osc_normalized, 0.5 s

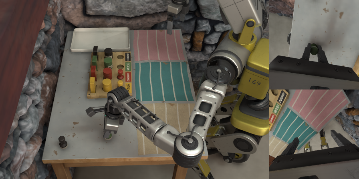R 345 -61 196, 0 0 -100, 0 -100 0, 110. L 335 497 38, 21 15 -97, 56 -83 0, 23. Base. Camera -120 994 1004, 37 -57 -74, -84 -54 0

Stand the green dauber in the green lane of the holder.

[0.000, 0.000, 0.000, 0.000, 0.000, 0.000, -1.00, 0.012, -0.028, 0.393, 0.000, 0.000, 0.000, 0.82, 0.000, 0.000, 0.000]
